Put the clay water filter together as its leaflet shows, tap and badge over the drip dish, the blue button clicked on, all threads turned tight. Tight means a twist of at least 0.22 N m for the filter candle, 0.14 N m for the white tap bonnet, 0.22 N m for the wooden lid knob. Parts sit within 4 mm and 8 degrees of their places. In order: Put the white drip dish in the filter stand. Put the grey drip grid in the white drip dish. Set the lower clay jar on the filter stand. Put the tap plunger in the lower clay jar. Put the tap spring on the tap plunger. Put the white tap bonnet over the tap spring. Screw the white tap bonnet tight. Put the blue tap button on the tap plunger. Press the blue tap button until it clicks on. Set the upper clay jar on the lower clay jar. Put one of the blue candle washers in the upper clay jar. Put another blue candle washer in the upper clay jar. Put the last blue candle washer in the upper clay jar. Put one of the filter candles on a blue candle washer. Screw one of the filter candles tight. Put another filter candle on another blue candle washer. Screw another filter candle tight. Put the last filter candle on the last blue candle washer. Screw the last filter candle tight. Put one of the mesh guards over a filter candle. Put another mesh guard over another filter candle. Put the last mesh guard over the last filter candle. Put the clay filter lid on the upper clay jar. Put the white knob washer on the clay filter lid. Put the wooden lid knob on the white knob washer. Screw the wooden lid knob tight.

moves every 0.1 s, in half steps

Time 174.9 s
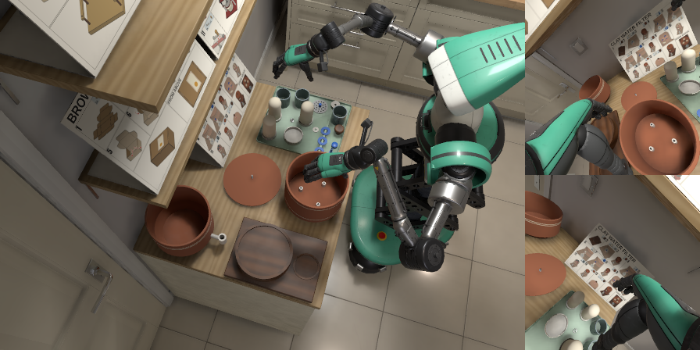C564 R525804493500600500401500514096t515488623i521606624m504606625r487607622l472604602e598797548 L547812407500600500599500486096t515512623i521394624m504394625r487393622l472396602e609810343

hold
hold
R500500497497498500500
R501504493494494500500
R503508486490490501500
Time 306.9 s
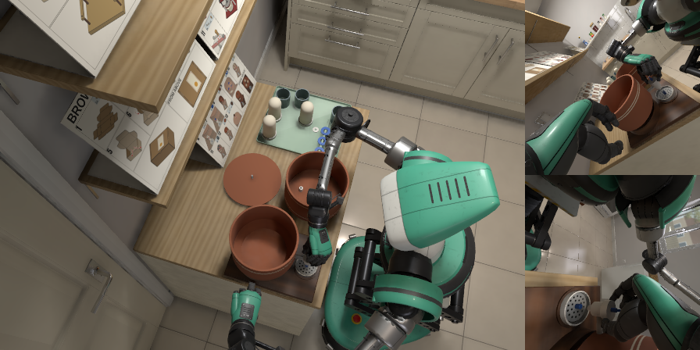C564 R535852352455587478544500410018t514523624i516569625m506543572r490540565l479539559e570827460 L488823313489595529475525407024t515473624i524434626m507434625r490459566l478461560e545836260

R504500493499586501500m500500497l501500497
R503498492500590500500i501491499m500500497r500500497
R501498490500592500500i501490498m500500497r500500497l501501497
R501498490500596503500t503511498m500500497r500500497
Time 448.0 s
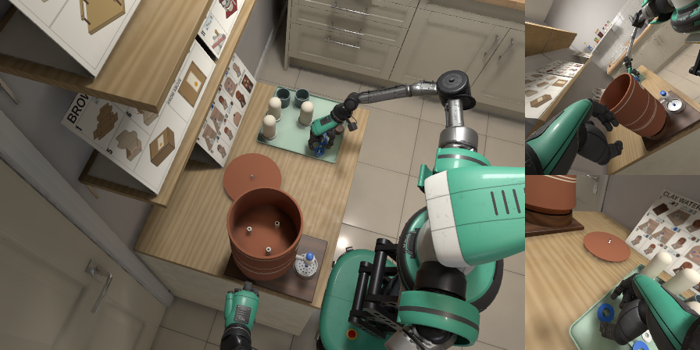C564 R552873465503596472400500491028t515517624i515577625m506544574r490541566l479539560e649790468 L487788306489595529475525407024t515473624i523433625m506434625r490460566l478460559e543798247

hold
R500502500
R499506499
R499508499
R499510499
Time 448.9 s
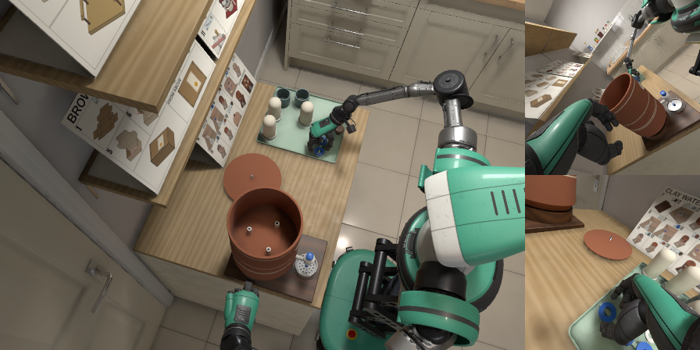C564 R552877464503596473400500491028t515517624i515577625m506544574r490541566l479539560e646790468 L487788306489595529475525407024t515473624i523433625m506434625r490460566l478460559e543798247

R500510500
R500510500
R500510500
R500510500
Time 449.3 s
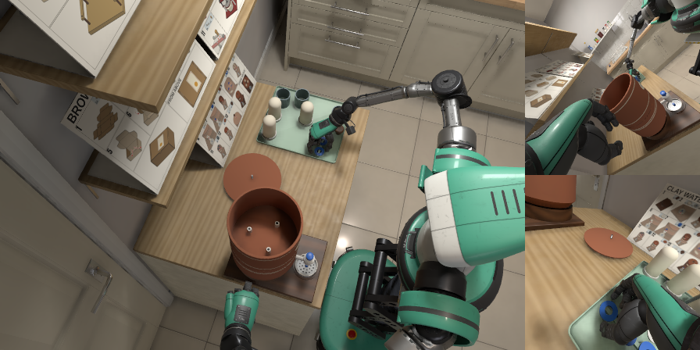C564 R552879465503596472400500491028t515517624i515577625m506544574r490541566l479539560e645790469 L487788306489595529475525407024t515473624i523433625m506434625r490460566l478460559e543798247

R500508500
R500508500
R500508500
R500500500
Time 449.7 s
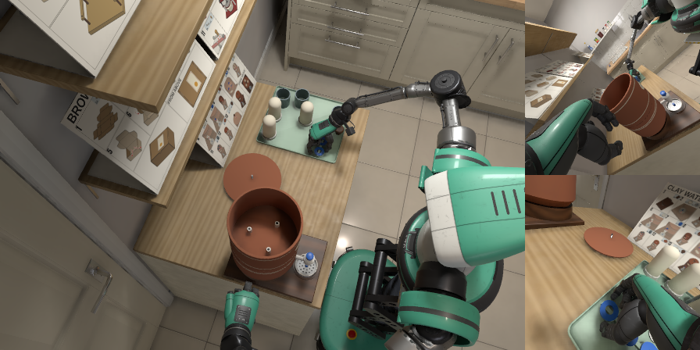C564 R551880465502596473400500491028t515517624i515576625m506544574r490541566l479539560e644791469 L487788305489595529475525407024t515473624i523433625m506434625r490460566l478460559e543798247

hold
hold
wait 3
Rt500503500i499498500
R499498499t500505500i499495500
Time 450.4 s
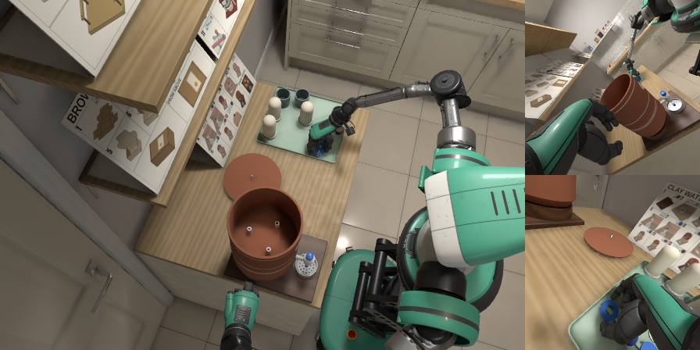C564 R551880464503596472400500491026t515518624i515576625m506544574r490541566l479539560e644791469 L487788306489595529475525407024t515473624i523433625m506434625r490460566l478460559e543798247

Ri500495500
Rt500504500i500495500
R500500500t500503500i500495500
Rt500503500i500495500
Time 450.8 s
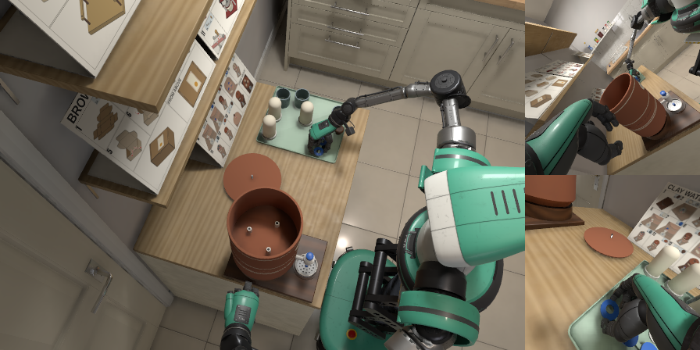C564 R551880464503596472400500491020t515522624i515571626m506543574r490541566l479539560e644791469 L487788306489595529475525407024t515473624i523433625m506434625r490460566l478460559e543798247

Rt500499500i500499500
Rt501505499i501494499m500500499r500500499l500500499
Rt501511498i502489497m500500497r500500497l501500497
Rt501514497i502487497
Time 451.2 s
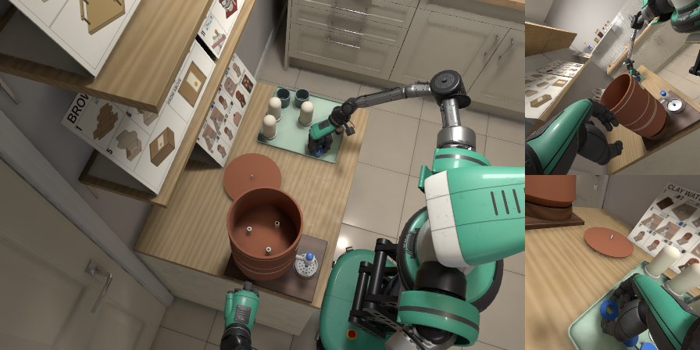C564 R551880464503596472400500491018t515523624i516569625m506543572r490541564l479539558e644791469 L487788306489595529475525407024t515473624i523433625m506434625r490460566l478460559e543798247

Rm500500497r500500497
Rt501514497i501487497m500500497r500500497l501500497
R500496500m500500497
R500486500m500500497r500500497
